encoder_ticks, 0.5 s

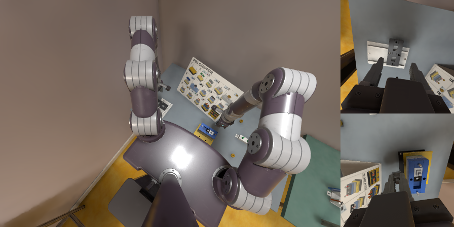R joints -18 42 22 111 -3 4 105, 369 -86 160, 1 0 -100, -99 -11 -1, 14. L joints 36 43 25 108 -2 4 55, 325 380 148, 1 1 -100, 100 -1 1, 65. Torso joints 922. Base. Camera -10 35 923, 31 22 -92, 57 -82 0
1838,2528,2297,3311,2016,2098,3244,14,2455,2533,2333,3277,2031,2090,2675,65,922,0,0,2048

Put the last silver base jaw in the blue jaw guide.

1684,2526,2313,3375,2079,2025,3397,0,2453,2519,2363,3257,2029,2093,2679,65,923,0,0,2048
